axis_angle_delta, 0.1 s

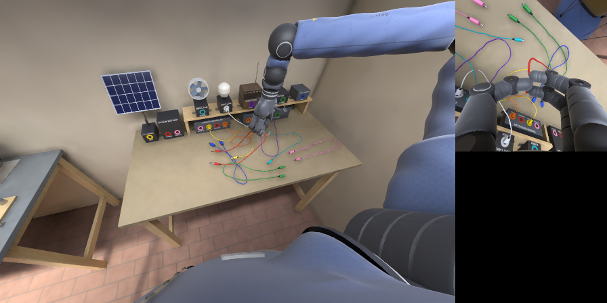R 619 -316 1075, -2 5 -100, -51 86 5, 0, tips 0 -9 158, 15 6 160, -15 5 160. Base. Head -15 49. Camera 131 -28 1561, 63 -17 -76, -26 -97 0

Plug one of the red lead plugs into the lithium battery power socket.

position: 0.2 0.7 4.7; rotation: -0.47 0.88 0.08 0.4; thumb: 0.0 0.5 -0.3; index: 0.0 -0.5 -0.3; middle: 0.0 -0.5 -0.3
base: 0.0 0.0 0.0
